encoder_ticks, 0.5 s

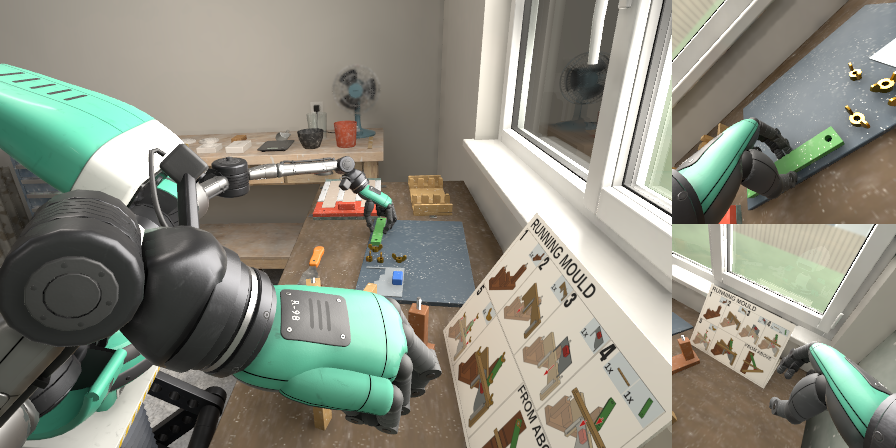R joints 118 90 -63 109 -76 82 -150, 449 -350 1168, 12 35 -93, 99 0 13, 36, tips 15 21 124, 24 72 125, 6 72 126, -10 41 66, -22 39 60. L joints 100 78 -92 63 111 -54 -34, 568 573 877, 0 0 -100, -98 21 0, 23, tips 15 -25 124, 24 -62 126, 6 -63 125, -10 -40 63, -21 -39 57. Torso joints 181. Base. Camera 437 -600 1413, 0 92 -40, 100 -2 -6
3393,3071,1327,3293,1187,2980,345,36,15,21,124,24,72,125,6,72,126,-10,41,66,-22,39,60,3189,2931,1000,2765,3313,1430,1665,23,15,-25,124,24,-62,126,6,-63,125,-10,-40,63,-21,-39,57,181,0,0,2048

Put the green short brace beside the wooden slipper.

3393,3072,1327,3293,1188,2981,344,36,15,21,124,24,73,125,7,73,126,-10,41,67,-21,39,60,3207,2934,1012,2769,3296,1406,1677,8,16,-47,118,22,-51,122,6,-55,121,-10,-40,59,-21,-40,54,181,0,0,2048
